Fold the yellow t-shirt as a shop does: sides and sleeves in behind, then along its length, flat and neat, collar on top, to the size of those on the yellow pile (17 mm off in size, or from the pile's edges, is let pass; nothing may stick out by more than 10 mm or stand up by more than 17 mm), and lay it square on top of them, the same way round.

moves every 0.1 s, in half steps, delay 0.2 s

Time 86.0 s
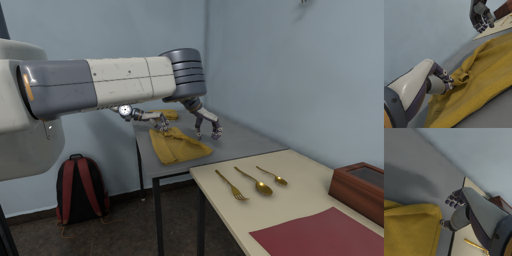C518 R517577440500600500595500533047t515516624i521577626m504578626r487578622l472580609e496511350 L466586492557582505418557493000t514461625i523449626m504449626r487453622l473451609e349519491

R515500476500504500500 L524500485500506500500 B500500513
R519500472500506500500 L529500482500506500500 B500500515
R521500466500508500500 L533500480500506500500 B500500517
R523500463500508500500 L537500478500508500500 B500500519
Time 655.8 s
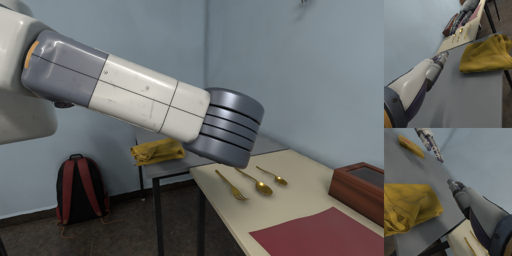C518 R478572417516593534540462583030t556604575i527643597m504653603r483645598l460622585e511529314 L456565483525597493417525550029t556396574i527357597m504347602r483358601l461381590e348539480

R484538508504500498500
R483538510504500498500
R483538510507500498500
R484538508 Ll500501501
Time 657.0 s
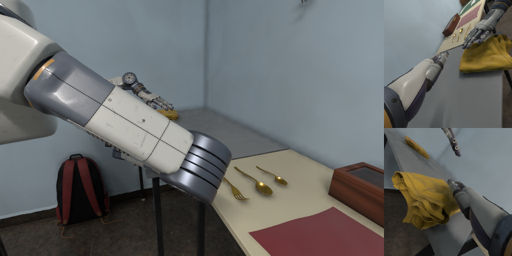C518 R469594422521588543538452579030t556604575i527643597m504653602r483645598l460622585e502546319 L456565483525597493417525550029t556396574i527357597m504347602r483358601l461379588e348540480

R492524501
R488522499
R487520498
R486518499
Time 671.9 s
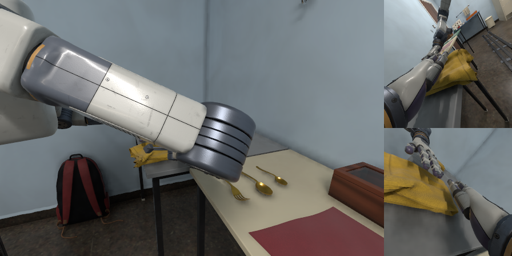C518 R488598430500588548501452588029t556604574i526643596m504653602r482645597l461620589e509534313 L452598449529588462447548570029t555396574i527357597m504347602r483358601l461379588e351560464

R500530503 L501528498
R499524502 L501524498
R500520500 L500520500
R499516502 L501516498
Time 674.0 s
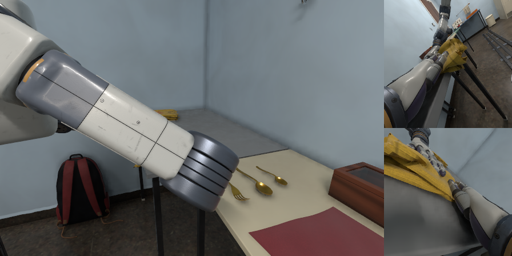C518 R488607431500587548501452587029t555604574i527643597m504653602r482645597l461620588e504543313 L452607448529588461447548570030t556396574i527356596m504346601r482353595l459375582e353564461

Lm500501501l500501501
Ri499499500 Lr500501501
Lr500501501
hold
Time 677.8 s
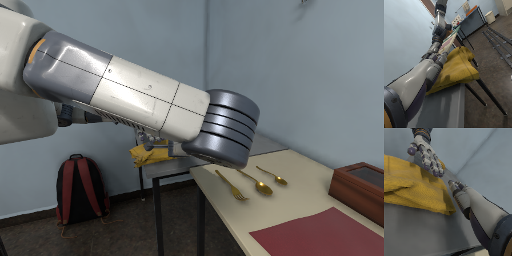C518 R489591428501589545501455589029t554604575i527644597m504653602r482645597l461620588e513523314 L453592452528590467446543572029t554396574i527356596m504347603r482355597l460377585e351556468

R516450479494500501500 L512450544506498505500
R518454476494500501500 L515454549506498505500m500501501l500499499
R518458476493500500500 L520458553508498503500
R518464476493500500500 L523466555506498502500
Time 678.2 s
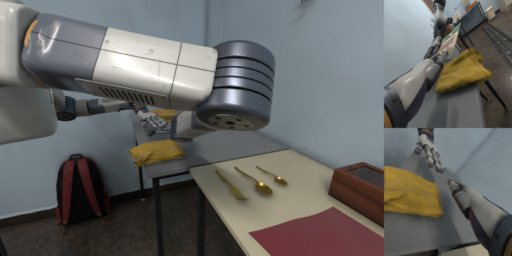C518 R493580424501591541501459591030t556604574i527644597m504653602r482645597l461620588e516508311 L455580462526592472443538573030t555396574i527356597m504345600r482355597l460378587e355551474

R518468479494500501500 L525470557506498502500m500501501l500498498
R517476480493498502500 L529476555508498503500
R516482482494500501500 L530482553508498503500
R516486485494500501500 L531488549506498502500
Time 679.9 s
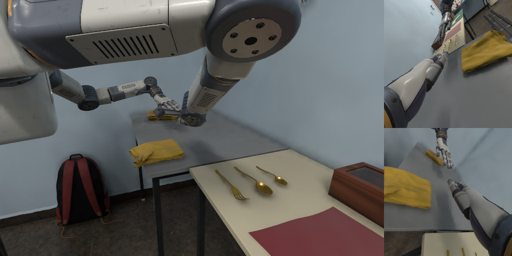C518 R500570415501595532502468595030t556604574i527644597m504653602r482645597l461620589e516489308 L470570488523596482440528575031t561400577i526360600m504348604r482356598l460377586e376542480

Lt445584531m500530511r504524515l509512512
Lt450556512i498513506m500519505r502517509l508512510
Rl500502497 Lt467529499m500510501r501513505l504506504
Lt485512497l502504503
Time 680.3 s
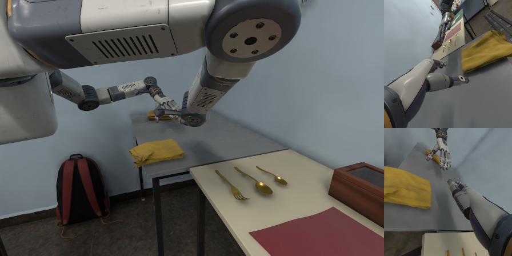C518 R500570415501595532502468595030t556604574i527644597m504653602r482645597l460621588e516489308 L470570488523596482440528575091t539494626i522388622m504387625r487383618l469389598e376542480

Ll501501501
Rt501500500i500499501 Lt496502499
Rt514488507i499493508m500497504r500499501
Rt523462524i497481517m500484513r501493507l500502498
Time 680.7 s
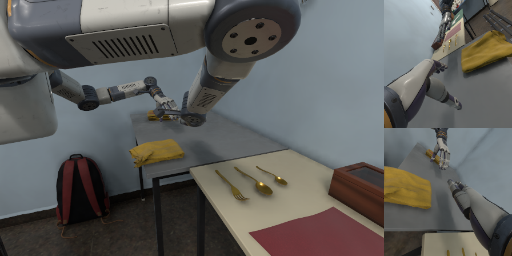C518 R500570415501595532502468595030t556604574i527644597m504653602r482645597l461620588e516489308 L470570488523596482440528575096t516512623i521394624m504393625r487393622l472395602e376542480

Rt509432541i496472522m500471519r503481516l504496505
Rt472411544i496473518m500467517r504475518l508489511
Rt441417528m500472510r504472516l510485513
Rt451451511i498488505m500480505r502481509
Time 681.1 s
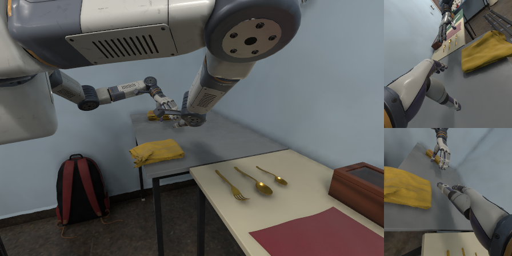C518 R500570415501595532502468595054t576558605i523622616m504632618r484633608l463619590e516489308 L470570488523596482440528575096t515513623i521394624m504393625r487393622l472395602e376542480

Rt468474498m500489502r501487505
Rl501497502
Rt494494498i500499501l501499501
hold
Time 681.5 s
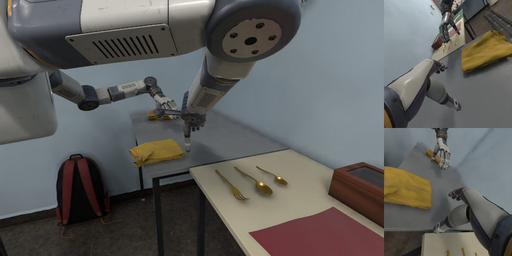C518 R500570415501595532502468595096t519492624i521606624m504607625r487608621l471605602e516489308 L470570488523596482440528575096t515513623i521394624m504393625r487393622l472395602e376542480

Rt499513501i500487502m500491500r500491500l501494503 L501500498t500486502i500513502m500508500r500508500l500506503
R498500506499504502500t500517501i500484501m500487500r500488500l501491505e500490513 L504500491500496503500t500483502i500516502m500512500r500512500l500509505
R496500512496508505500t500515501i500487500m500487500r500488500e501486526 L506500485499490504500t500485501i500514501m500512500r500512500
R494500515495510506500t500512500i500490499m500488500r500488500l500495503 L509502482498488506500t500489500i500510500m500512500r500512500l500506503
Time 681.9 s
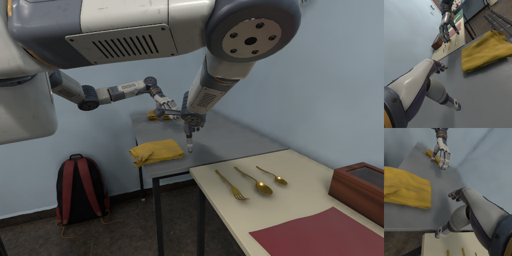C518 R500570415501595531502469595091t515495624i521598626m504602625r487602622l472602604e516489309 L470570487523596483439528574091t515506624i521401626m504398625r487398622l472398604e376542480

R492500517496512505500t500513500i500488500m500488500r500488500l500491503 L509502482497486508500t500490499i500509499m500512500r500512500l501509503
R492502517496514505500t500513500i500487500m500488500r500488500l500489503 L510502477498484509500t500488500i500510500m500512500r500512500l501511502
R491502518495514506500t500504500i500494500m500488500r500488500l500487501 L510502477500484507500t500490500i500511500m500512500r500512500l500510501
R493502520494514508500t500502500i500495500m500495500r500495500l500492499 L510502477498484509500t500496500i500505500m500505500r500505500l500511500e492500501
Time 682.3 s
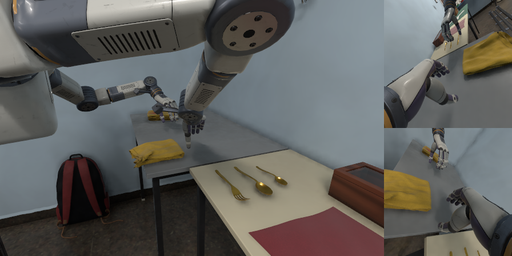C518 R499570418499596529511472595057t515512624i521583625m504586625r487586622l472590609e517487314 L472570483520597483431526568060t515490624i521416625m504413625r488413622l472409608e375543479

R493504522494516508500t500502500m500495500r500495500 L511504476498482509500t500498500i500504500m500505500r500505500l500506500e492500501
R492506521492516507500r500497500 L513504477498480509500t500501500m500501500r500503500l500505500e493502500
R492506521492516507500t500501500m500499500l500499500 L512506474496480509500t500493499i500506499m500503499
R493506520494518508500t500508499i500495500m500498500 L512508474496478509500t500499500i500502500m500501500
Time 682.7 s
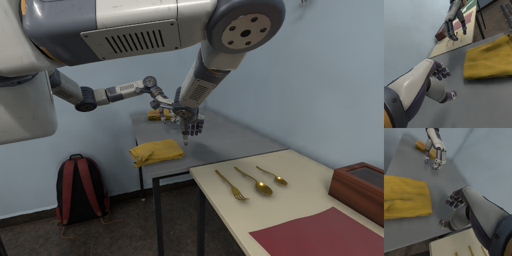C518 R497571422497597525522476595046t515516624i521576625m504578625r487578622l473579609e516486320 L474571479516598485422522559046t515483624i521423626m504421625r488421622l473421609e373543479

R493508520494520508500t500501500i500499500m499500500 L511508476497478510500t501490498i500505499m500504499
R493510520494520508500 L511508476499478512500t500502500i500498500m500501500
R493512520494518508500i500502500 L511510476497478510500
R493512520494518508500 L511512478497478510500
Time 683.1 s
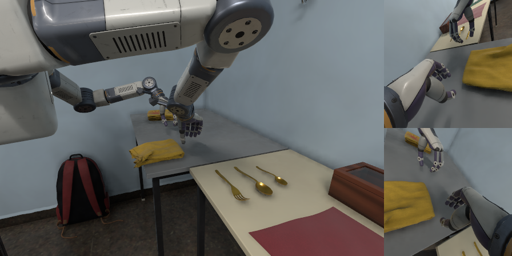C518 R496572426495598521535482592038t515521624i521573625m504575625r487576622l473578609e516486328 L476572474511598484413517546039t515480624i521427625m504424625r488424622l472422609e373545479

R494512518494520508500 L510514480497478510500
R495514516493520510500e492500537 L509514482497478510500
R494516515493518510500e491502538 L509514482497478510500
R494516515494518508500e492506534 L508516483499478512500
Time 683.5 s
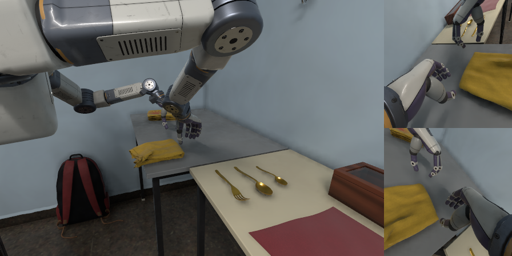C518 R494575430491598517549489586042t515519624i521575625m503576625r487576622l473578609e515487335 L478575469505598483405510530041t515481624i521426625m504425625r488424622l472422609e374546478

R496518512494520508500 L506518485499478512500
R499518512494520508500 L507518488497478510500
R497520510494518508500 L507520488497478510500
R497520510494518508500 L506520489497480510500
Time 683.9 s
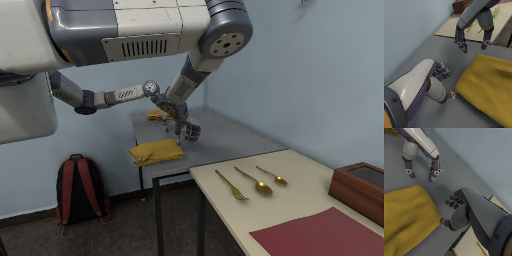C518 R493579433486598514563498578042t515519624i521575625m503576625r487576622l473578609e513489344 L480579465500598482401502511041t515482624i521426625m504425625r488424622l472422609e376547476

R498520509494516508500 L504518491497480510500
R498520506492514507500 L504520495498482509500
R498520503495512506500 L504520495500486507500
R499518504e496510512 L502520494
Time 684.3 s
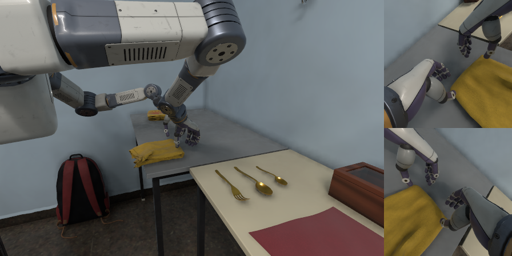C518 R492583435482598512571505570042t515519624i521575625m503576625r487576622l473578609e512491347 L481582463495598479400495498041t515482624i521426625m504425625r488424622l472422609e378549475

R500520503500502500500e496512512 L501520496
R500518503e498508506 L501518498
R499516502 L500516500500500500500
R500514500 L500514500
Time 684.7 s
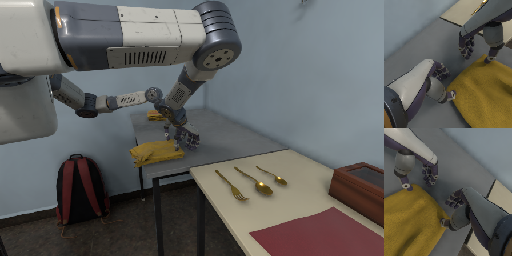C518 R492587436480597510575508566042t515519624i521575625m503576625r487576622l473578609e511493350 L481587462494597479401492491041t515482624i521426625m504425625r488424622l472422609e379550473

R500512500 L500510500
L501508498
hold
Lt500500501
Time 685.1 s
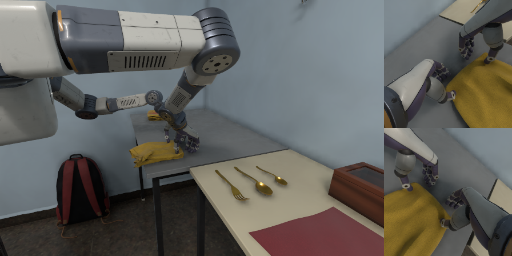C518 R492590436480598510575508566042t515519624i521575625m503576625r487576622l473578609e511496351 L481590462494597479401492491041t515482624i521426625m504425625r488424622l472422609e378552473

hold
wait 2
R498502499t500505500i500496500m501495500r500495500l500495500 L497500500t500494500i500504501m500504501r500505500l500506500
R497502498 L493500500i500504500
R495502496t500505500i500495500r500495500l500495500 L493502500t500494499i500505500m500504500r500505500l500506500
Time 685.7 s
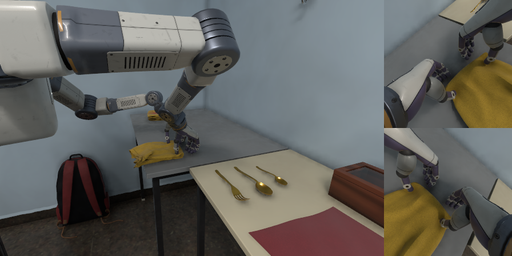C518 R491590436480597510575508566040t515519624i521574625m504575625r487575622l473577609e511496351 L481590462493597479401492492040t515481625i521426625m504425625r488425622l472424609e378552473

R495500496t500505500i500496500m500495500r500495500l500495500 L493502500t500494500i500506500m500506500r500505500l500505500
R495502496t500505500i500496500r500495500l500495500 L493502500t500495500r500505500l500505500
R495502496t500504500i500496500m500495500r500495500l500495500 L494502501i500505500m499505500r500505500l500505500
R495502496t500505500i500496500m500495500r500495500l500495500 L496504499t500495500i500506500m499506500r500505500l500505500
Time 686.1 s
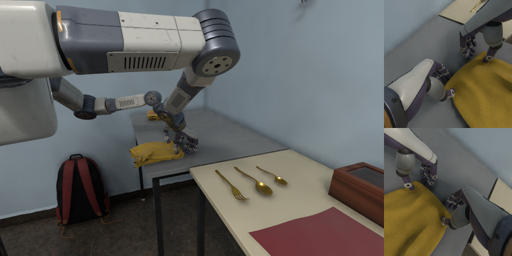C518 R490590435480597510575508566028t515525625i521568625m504568625r487568622l473570609e511496350 L479590461494597479401492491026t515474625i521433626m505432626r488432622l472431609e377552473

R495502496t500505500i500496500m500495500r500495500l500495500 L494504498t500495500i500506500m500506500r500505500l500505500
R495502496t499505500i500495500m500495500r500495500l500495500 L493504500t500495500i500506500m500506500r500505500l500505500
R495502496t499505500i500495500m500495500r500495500l500495500 L493504500t500494500i500507500m500506500r500505500l500505500
R495504496t500505500i500495500m500495500r500495500l500495500 L493504500t500494500i500507500m500506500r500505500l500505500
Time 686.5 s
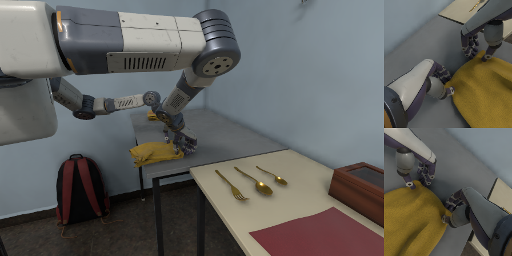C518 R489590434480597510575508566018t515530625i521564625m504562625r487562622l472564609e511496350 L478590461494597479401492491016t515469625i521439626m504439626r488438622l472437609e375552473

R496504495t500505500i500494500m500495500r500495500l500495500 L494504501t500493499i500508499m500506499r500506500l501505500
Rt500506500i500494500m500495500r500495500l500495500 Lt500493499i500509499m500506499r500506500l501505500
Rt499506500i500493500m500495500r500495500l500495500 Lt499493499i500509498m500506499r500506500l500505500
R500504500t499506499i500492499m500494499r500494500l500495500 Lt499498500i500509498m500506500r500506500l500505500
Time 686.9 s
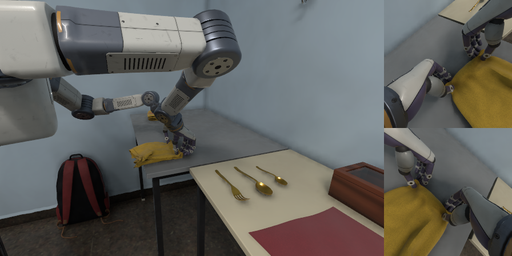C518 R488590433480597511575508566009t516535625i521559626m504557626r487556622l472558609e511497349 L477590461494597479401492492006t516465625i521444627m504444626r488445622l473444609e374552473

Rt499508499i500491499m500494499r500494500l500495500 Lt499498499i500505498m500507499r500506500l500505500
Rt499503499i500491498m500494499r500494500l500495500 Lm500507499l500504500
Ri500496499m500494500 Lt500487497i499507498m501504498r500503499
Rm500493499 Lt502475492i499511496m501505497
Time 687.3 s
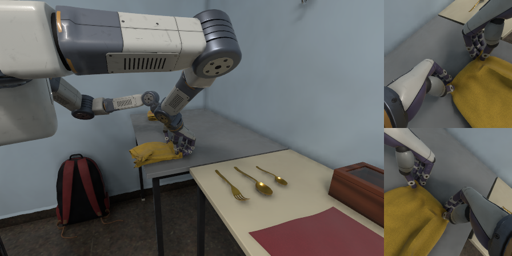C518 R488590433480597511575508566004t516536626i522555627m504553626r487549622l472551609e511497349 L477590461494597479401492492004t515468626i521449626m503449627r487452622l472450609e374552473

Rt499513496i499492497m500498498l501499500 Lt503464486i498516493m501508495
Rt501525492i498486495m500496496 Lt503464484i498519491m501509494
Rt502534485i498481492m501493494 Lm501510494
Rt503535484i498480491m501491495
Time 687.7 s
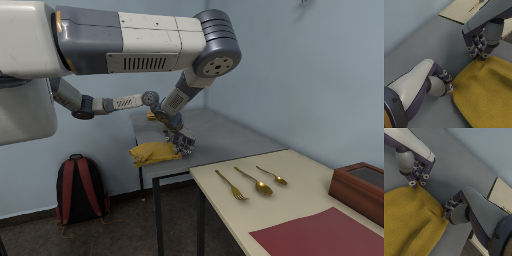C518 R488590433480597511575508566002t516536625i521554626m504552626r487547622l472549609e511497349 L477590461494597479401492492001t516464625i522447626m503448626r487453621l472451609e374552473

Rt503534484i499479491 Li499521491
L499506502
hold
hold
hold
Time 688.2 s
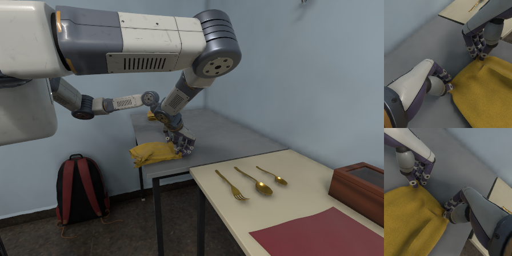C518 R488590433480597511575508566001t516537625i521554627m504553626r487547622l473549609e511497349 L477590461494597479401492492001t516463625i521446627m503448626r487453621l472451609e374552473

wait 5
R502496501 L500498503
R503488500499500502500 L500490503499500502500
R503482500 L503482502
R503478500498500503500 L503476502500500503500
R506474502e500470497 L503472502499500504500
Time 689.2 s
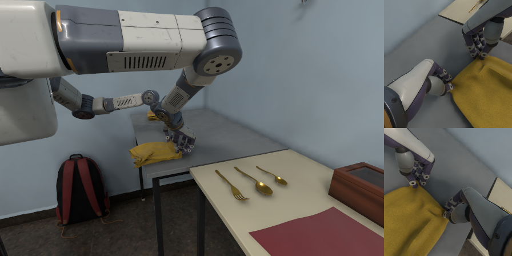C518 R489588433479597510575509566001t516538625i521554627m504553626r487547622l473549609e511495349 L477588461493597478401491492001t516462625i521446627m503448626r487453621l472451609e375551474

R508470503499500502500e498468499 L506470502498500503500
R508466503498500503500 L508466506498500503500
R509464504 L510464507499500504500
R512462504499500504500 L510462507
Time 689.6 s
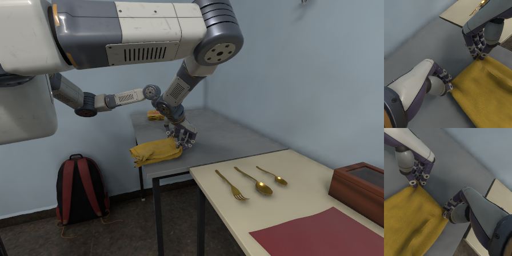C518 R489583434478597509575511566001t516538625i521554627m504553626r487547622l473549609e511490348 L478583462491597477401489492001t516462625i521446627m503448626r487453621l472451609e377549475

R512462504 L511462506499500502500
R514464505 L512464507
R512466507e496470495 L512466507
R514466508 L514464508
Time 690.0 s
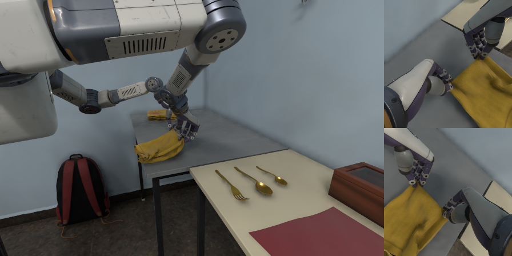C518 R492574435476597509574513565001t516538625i521554627m504553626r487547622l473549609e511484346 L480574463489597476401487492001t516462625i521446627m503448626r487453621l472451609e382545477

R514468508 L514468508
R510478503 L511480506
hold
R500500500
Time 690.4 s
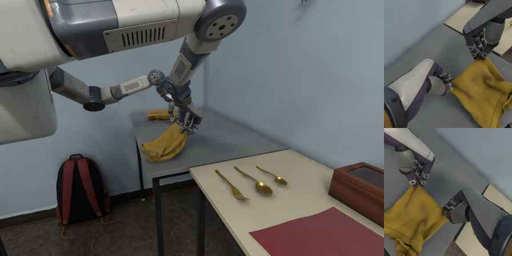C518 R495567436475597509574513565001t516538625i521554627m504553626r487547622l473549609e511479345 L483568465489597476401487492001t516462625i521446627m503448626r487453621l472451609e386542477

L499500502
hold
hold
hold
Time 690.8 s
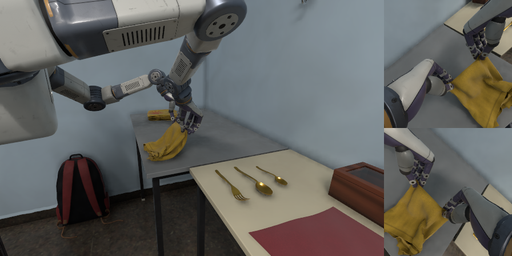C518 R495567436476597509574513565001t516538625i521554627m504553626r487547622l473549609e511479345 L483567465489597476401487492001t516462625i521446627m503448626r487453621l472451609e386542477

R512476504 L511474506
R523450510500502497500 L522450511501500498500
R528440513501502496500 L528440513502502497500
R523446513e491466496 L524446515
R522448517502500497500e491470498 L524448518501502496500
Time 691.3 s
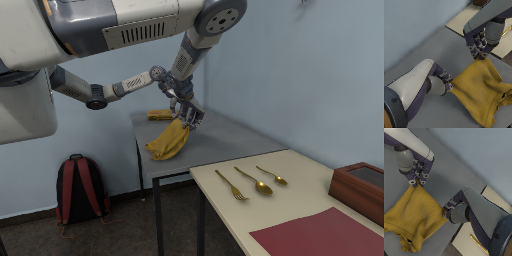C518 R497562437476597509575512565001t516538625i521554627m504553626r487547622l473549609e510476344 L486562466490597477401488491000t516462625i521446627m503448626r487453621l472451609e389540478

R520452520501500496500 L522452521
R518458519501502496500 L519458522502500497500
R517464520 L519464522502500497500
R515466526502502497500 L518466526501502496500
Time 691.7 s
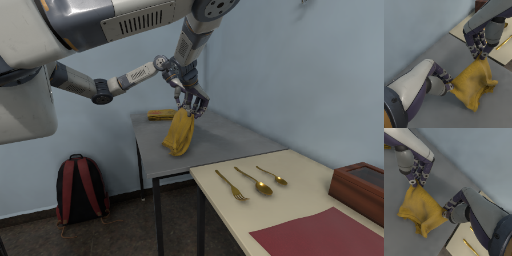C518 R503550442479597510576510565000t516538625i521554627m504553626r487547622l473549609e508470344 L491550470492597478401490493000t516462625i521446627m503448626r487453621l472451609e396532479

R514470531502502494500 L516468532502502494500
R511472538502502494500 L511472541502502494500
R506472545502502494500 L509472547502502494500
R504476548502502494500e478492539 L507476550502502494500
